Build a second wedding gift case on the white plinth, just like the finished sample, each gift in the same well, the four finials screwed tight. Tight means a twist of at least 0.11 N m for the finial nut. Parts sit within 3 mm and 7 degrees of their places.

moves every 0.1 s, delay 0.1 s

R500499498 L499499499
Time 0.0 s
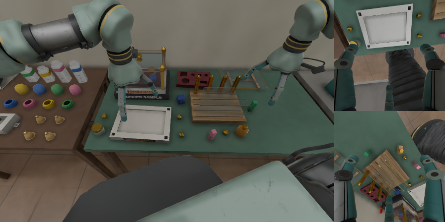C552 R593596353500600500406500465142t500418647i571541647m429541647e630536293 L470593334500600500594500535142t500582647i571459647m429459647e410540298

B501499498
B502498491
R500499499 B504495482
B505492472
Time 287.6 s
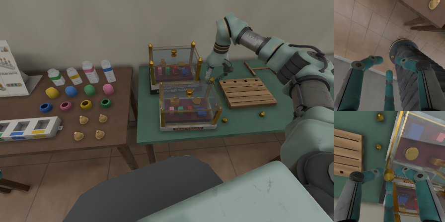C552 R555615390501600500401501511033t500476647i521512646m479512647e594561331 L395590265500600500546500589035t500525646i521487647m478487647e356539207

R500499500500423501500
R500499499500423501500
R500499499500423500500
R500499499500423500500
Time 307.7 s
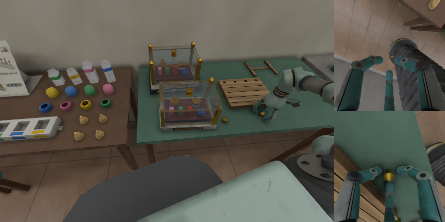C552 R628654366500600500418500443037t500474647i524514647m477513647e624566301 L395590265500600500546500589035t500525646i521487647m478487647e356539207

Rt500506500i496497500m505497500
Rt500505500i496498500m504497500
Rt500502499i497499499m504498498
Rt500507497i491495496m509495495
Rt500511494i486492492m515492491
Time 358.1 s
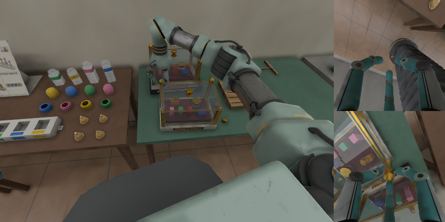C552 R493615387500600500448500585034t500475647i521512646m479513646e547563343 L395591265500600500546500589035t500525646i521487647m478487647e356539207

R508464496500491500500
R518469492500479500500
R528479488500467500500
R540490485500454500500
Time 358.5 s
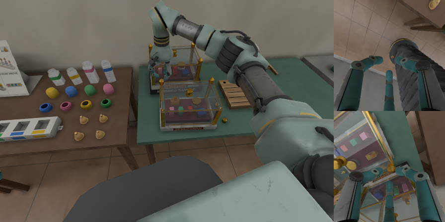C552 R496605386500600500437500578034t500475647i521512646m479513646e550557344 L395591265500600500546500589035t500525646i521487647m478487647e356539207

R548497482500444500500
R554499480500438500500
R556500478500434500500e561494487
R556501478500433500500e559495484
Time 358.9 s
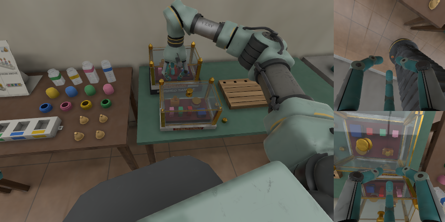C552 R510604381500600501405500530034t500475647i521512646m479513646e565554342 L395591265500600500546500589035t500525646i521487647m478487647e356539207

R556501478499433500500
R556501478499433500500
R556501478499433500500
R556504478500432500500
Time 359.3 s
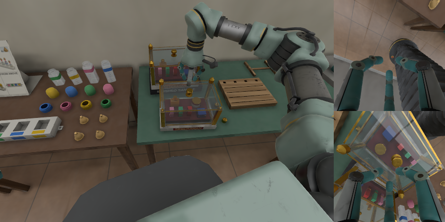C552 R527604374500600500409500460034t500475647i521512646m479513646e584552337 L395591265500600500546500589035t500525646i521487647m478487647e356539207

R556506478500432500500
R556509478500432500500
R556512478500432500500
R556513478500432500500
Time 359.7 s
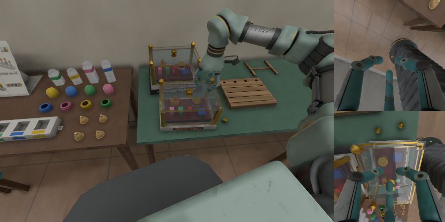C552 R544606368500600500459500409034t500475647i521512646m479513646e600549328 L395591265500600500546500589035t500525646i521487647m478487647e356539207

R555514478500432500500
R555516478500433500500
R554520479500434500500
R549527481500441500500
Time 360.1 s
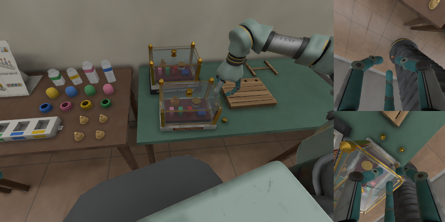C552 R561611361500600500529500404034t500475647i521512646m479513646e613549317 L395591265500600500546500589035t500525646i521487647m478487647e356539207

R541535483500450500500
R529542488500465500500
R518547492500478500500
R509549496
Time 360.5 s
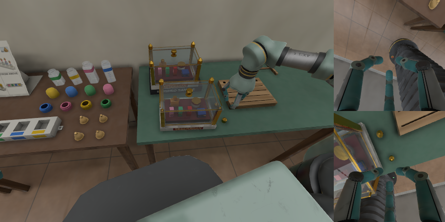C552 R573622357500600500573500431034t500475647i521512646m479513646e621551308 L395591265500600500546500589035t500525646i521487647m478487647e356539207

R504549498501495500500
R501543498
R500534499
R500521499
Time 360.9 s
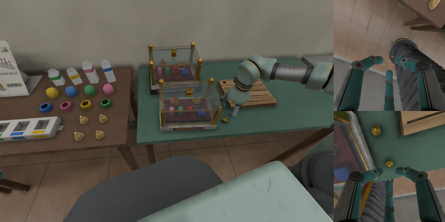C552 R575637356500600500577500436034t500475647i521512646m479513646e621556308 L395591265500600500546500589035t500525646i521487647m478487647e356539207

R500511499
R500504499500500500500
hold
hold
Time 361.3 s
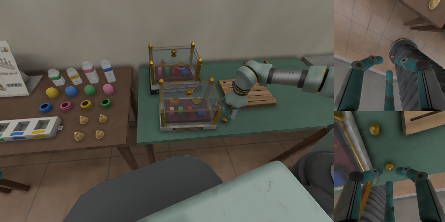C552 R575641356500600500577500436034t500475647i521512646m479513646e620557308 L395591265500600500546500589035t500525646i521487647m478487647e356539207

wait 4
R499499499
hold
hold
hold
R501506499
R501514499
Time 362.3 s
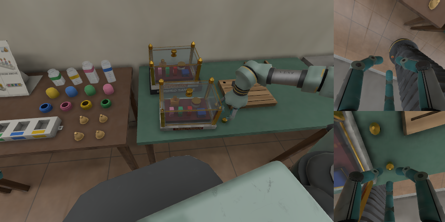C552 R575641356500600500577500436034t500475647i521512646m479513646e620557309 L395591265500600500546500589035t500525646i521487647m478487647e356539207

R501525498500501500500
R501532499e492507509
R501531499e492509508
R501524499
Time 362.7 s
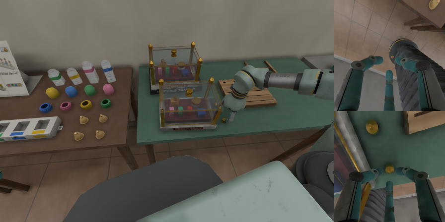C552 R575647356500600500577500436034t500475647i521512646m479513646e619559310 L395591265500600500546500589035t500525646i521487647m478487647e356539207

R500514499
hold
hold
Rt500504500i497498500m503498500
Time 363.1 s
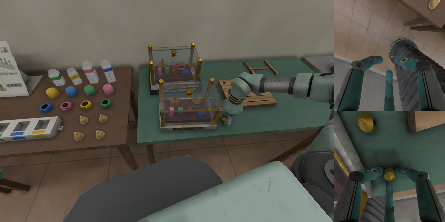C552 R575654356500600500577500436034t500475647i521512646m479513646e617561311 L395591265500600500546500589035t500525646i521487647m478487647e356539207

Rt500505500i496498500
Rt500505500i496498500m503498500
R501500499t500505500i496498500m503498500
Rt500504500i496498500m503498500
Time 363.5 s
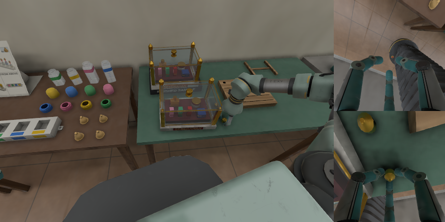C552 R575654356500600500577500436027t500480647i518511646m481511646e617562311 L395591265500600500546500589035t500525646i521487647m478487647e356539207

Ri496498500m503498500
R500499499t500501500i500499500m502499500
R500494499t500505498i494496497m505497498
R500487499t500510495i489493493m511494494
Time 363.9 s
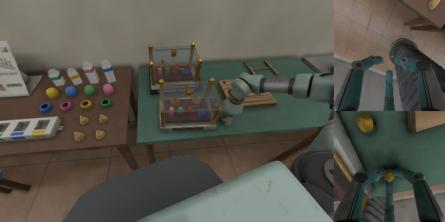C552 R575654356500600500577500436022t500482647i517510647m483510647e618562311 L395591265500600500546500589035t500525646i521487647m478487647e356539207

R500474500t500513494i484491491m514492492
R500463500i486492492
R500452499
R500446499
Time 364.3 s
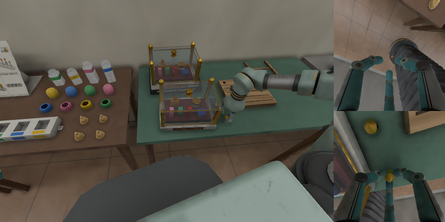C552 R575646356500600500577500436019t500484646i515509646m484509646e619559310 L395591265500600500546500589035t500525646i521487647m478487647e356539207

R500442499
R500443499
R500453499
R500464499
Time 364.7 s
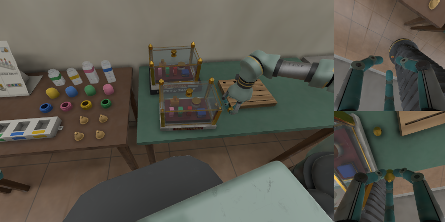C552 R575629356500600500577501436019t500484646i515509646m484509646e622554307 L395591265500600500546500589035t500525646i521487647m478487647e356539207

R500478499
hold
hold
hold
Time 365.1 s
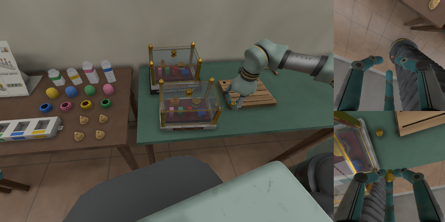C552 R575622356500600500577500436019t500484646i515509646m484509646e623552306 L395591265500600500546500589035t500525646i521487647m478487647e356539207

R500499499
hold
R500499499500499500500
R496494498500497500500
R492488498500493500500
R482477496500485500500
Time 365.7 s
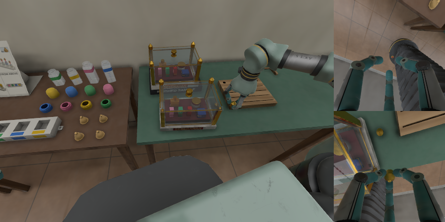C552 R574622356500600500578500437019t500484646i515509646m484509646e623552306 L395591265500600500546500589035t500525646i521487647m478487647e356539207

R473469495500476500500
R461468493500464500500e484487519
R451472492500455500500e479485525
R442480490500446500500e472485531
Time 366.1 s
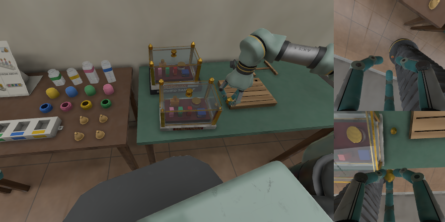C552 R566613355500600500592500460019t500484646i515509646m484509646e620550309 L395591265500600500546500589035t500525646i521487647m478487647e356539207

R436487489500441500500
R432492488500437500500
R431495488500436500500
R430497488500435500500
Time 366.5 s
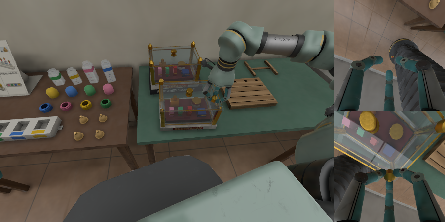C552 R546608352500600500598500522019t500484646i515509646m484509646e610545320 L395590265500600500546500589035t500525646i521487647m478487647e356539207

R430497489500435501500
R430497488500435501500
R430497488500435501500
R431497488500436500500
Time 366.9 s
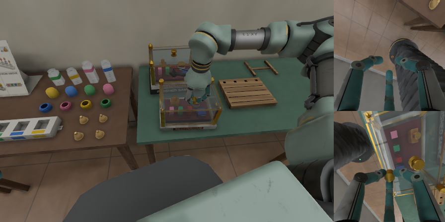C552 R524608349500600500560500580019t500484646i515509646m484509646e594541331 L395590265500600500546500589035t500525646i521487647m478487647e356539207

R433497489500437500500
R439498490500443500500
R448498491500451501500
R461498493500463501500
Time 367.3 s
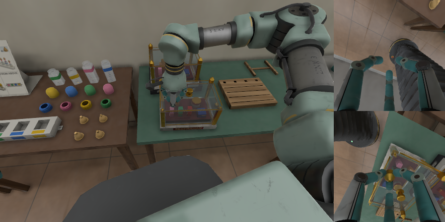C552 R504607346501600500499500600019t500484646i515509646m484509646e574538339 L395590265500600500546500589035t500525646i521487647m478487647e356539207

R474498494500475501500
R485498497500486501500
hold
R498499499
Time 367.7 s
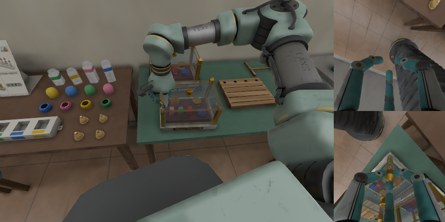C552 R495607344500600500471500596019t500484646i515509646m484509646e564536341 L395590265500600500546500589035t500525646i521487647m478487647e356539207

R500499499500499500500
hold
hold
R501507499
R502514499
